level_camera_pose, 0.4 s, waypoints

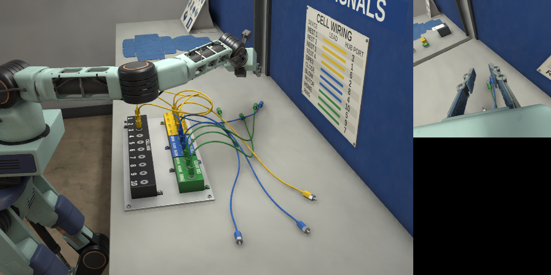R 136 543 1572, 28 55 78, 96 -10 -27, 40. Base. Camera 687, -1 45 89, 100 3 0
R534636643528555578596490473040 B500500500

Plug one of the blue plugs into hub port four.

R542654645526550582595501469040
